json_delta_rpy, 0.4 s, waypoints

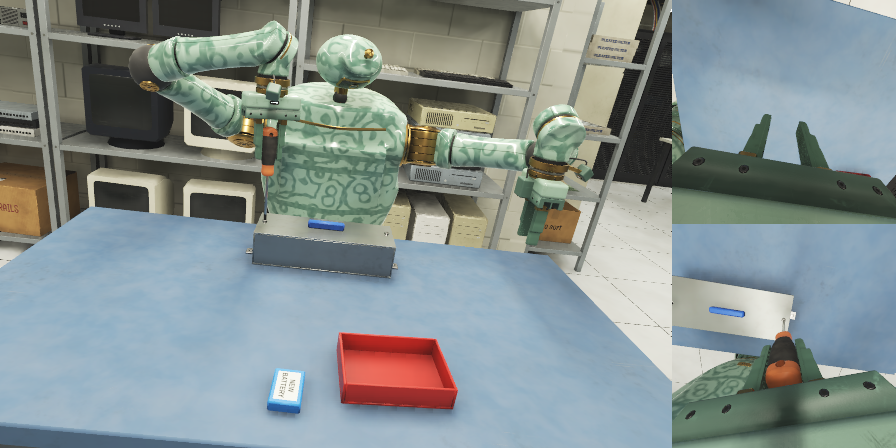R 422 -140 229, 2 1 -100, 38 -93 0, 31. L 519 397 149, 0 0 -100, 100 -1 0, 36. Base. Camera 1380 -23 463, -93 4 -36, 0 99 12

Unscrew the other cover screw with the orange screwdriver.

{"right": {"position": {"x": 2.0, "y": -1.1, "z": -1.4}, "rotation": {"roll": -0.4, "pitch": 0.6, "yaw": 51.5}, "grip": 0.00}, "left": {"position": {"x": 0.2, "y": 0.2, "z": -0.1}}}
